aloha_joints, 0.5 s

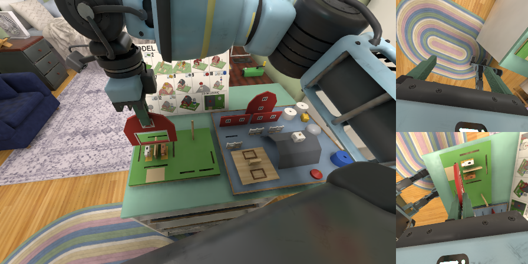R joints 135 9 -87 87 -75 97 0, 471 21 234, 0 -1 -100, 98 -18 0, 5. L joints 150 78 -105 119 103 -100 41, 403 398 205, 0 0 -100, 0 -100 0, 110. Torso joints 379. Base. Head -18 50. Camera 198 -23 477, 61 -20 -77, -31 -95 0
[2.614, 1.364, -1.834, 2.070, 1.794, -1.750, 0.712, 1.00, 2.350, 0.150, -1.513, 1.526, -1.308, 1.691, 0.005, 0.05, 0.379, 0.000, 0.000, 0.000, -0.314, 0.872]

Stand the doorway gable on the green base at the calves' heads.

[2.613, 1.366, -1.835, 2.071, 1.793, -1.748, 0.711, 1.00, 2.215, 0.097, -1.605, 1.571, -1.436, 1.558, 0.078, 0.00, 0.379, 0.000, 0.000, 0.000, -0.314, 0.872]
